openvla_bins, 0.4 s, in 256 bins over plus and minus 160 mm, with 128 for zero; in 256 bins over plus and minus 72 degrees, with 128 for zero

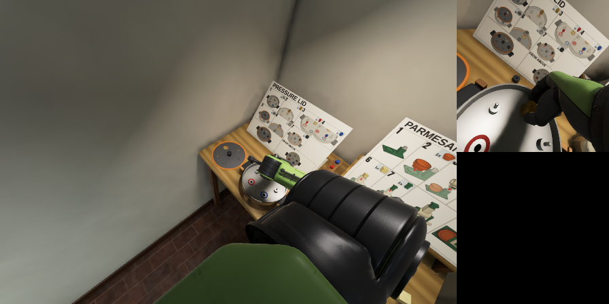R 203 96 791, 0 59 81, 71 -58 41, 31, tips 15 24 125, 23 69 125, 6 69 125, -10 40 66. Base. Head -37 54. Camera 772, 0 -58 -81

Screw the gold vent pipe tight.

128 128 128 128 115 109 80 128 129 128 128 128 128 128 128 128 128 128 128 128 128 128 128 128
